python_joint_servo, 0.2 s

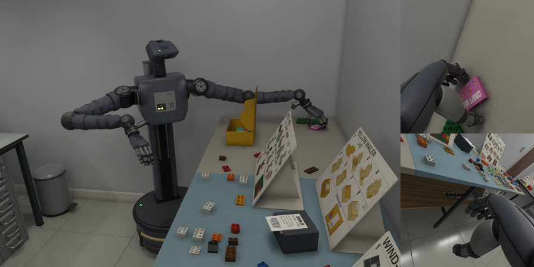R joints 66 66 -75 130 37 -59 59, 509 -200 63, 23 7 -97, 94 25 24, 67, tips 15 6 125, 21 88 125, 4 88 125, -13 89 121, -28 90 109. L joints 17 70 20 40 57 -58 -36, 372 870 15, -10 24 -97, -91 -41 0, 78, tips 15 0 125, 21 -93 125, 4 -93 125, -13 -94 122, -27 -91 109. Torso joints 580. Base. Camera 1933 -399 726, -89 29 -36, 33 94 -5
right.servo_j([1.161, 1.159, -1.303, 2.272, 0.652, -1.028, 1.030])
right.gripper.move(0.067)
right.move_thumb(0.015, 0.006, 0.125)
right.move_index(0.021, 0.088, 0.125)
right.move_middle(0.004, 0.088, 0.125)
right.move_ring(-0.013, 0.089, 0.121)
right.move_little(-0.028, 0.090, 0.109)
left.servo_j([0.290, 1.224, 0.344, 0.694, 0.994, -1.007, -0.626])
left.gripper.move(0.078)
left.move_thumb(0.015, 0.000, 0.125)
left.move_index(0.021, -0.093, 0.125)
left.move_middle(0.004, -0.093, 0.125)
left.move_ring(-0.013, -0.094, 0.122)
left.move_little(-0.027, -0.091, 0.109)
torso.move(0.580)
base.move(0.000, 0.000, 0.000)

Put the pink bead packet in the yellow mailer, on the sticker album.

right.servo_j([1.161, 1.157, -1.303, 2.272, 0.651, -1.029, 1.030])
right.gripper.move(0.068)
right.move_thumb(0.015, 0.005, 0.125)
left.servo_j([0.297, 1.223, 0.338, 0.689, 0.993, -1.008, -0.629])
left.gripper.move(0.058)
left.move_thumb(0.015, -0.010, 0.125)
left.move_index(0.021, -0.081, 0.125)
left.move_middle(0.004, -0.081, 0.125)
left.move_ring(-0.013, -0.081, 0.122)
left.move_little(-0.027, -0.079, 0.110)
